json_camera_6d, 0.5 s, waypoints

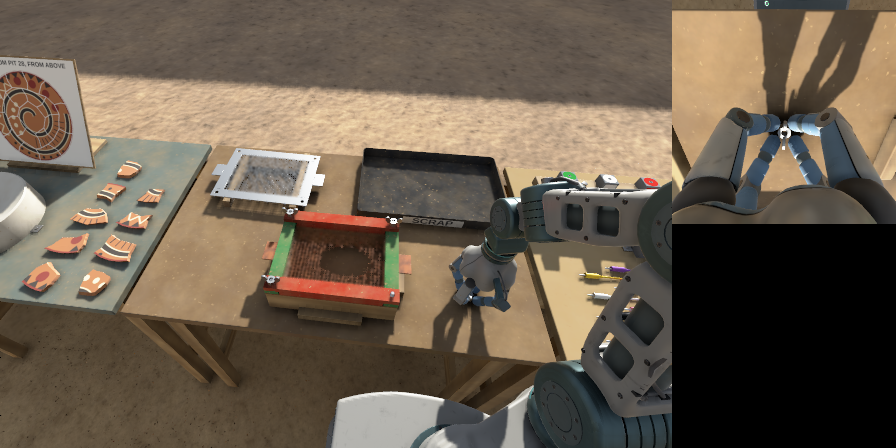R 306 157 748, 0 64 77, -62 -60 50, 23, tips 0 -21 157, 21 0 157, 0 22 157, -20 0 157. Base. Head 9 50. Camera 691, 0 -64 -77
{"arm": {"position": [0.306, 0.157, 0.748], "rotation": [-0.784, 0.476, -0.399, -0.621, -0.602, 0.502], "gripper": 0.023, "thumb": [0.000, -0.021, 0.157], "index": [0.021, 0.000, 0.157], "middle": [0.000, 0.022, 0.157], "ring": [-0.020, 0.000, 0.157]}, "base": [0.000, 0.000, 0.000], "head": [0.156, 0.872]}

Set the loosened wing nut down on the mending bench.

{"arm": {"position": [0.306, 0.133, 0.720], "rotation": [-0.784, 0.475, -0.399, -0.621, -0.602, 0.503], "gripper": 0.070, "thumb": [0.000, -0.042, 0.157], "index": [0.043, 0.000, 0.157], "middle": [0.000, 0.043, 0.157], "ring": [-0.042, 0.000, 0.157]}, "base": [0.000, 0.000, 0.000], "head": [0.156, 0.872]}
